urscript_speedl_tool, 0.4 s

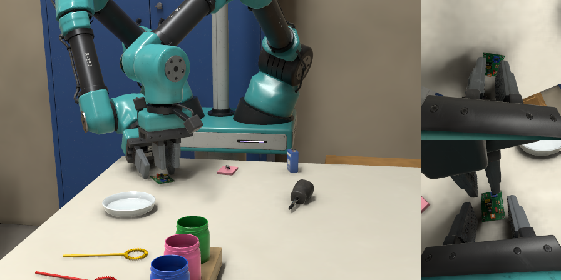R -115 361 1135, 39 43 -82, -90 0 -43, 46. L -93 338 1098, 0 100 0, -90 0 -43, 18. Camera 383, 0 26 97, 100 2 0

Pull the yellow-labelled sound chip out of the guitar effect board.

speedl(in_tool([0.000, 0.000, 0.000, 0.02, 0.02, -0.01]), a=5) # right
rq_move(236) # right
speedl(in_tool([0.000, 0.000, 0.000, 0.00, 0.00, 0.00]), a=5) # left
rq_move(206) # left
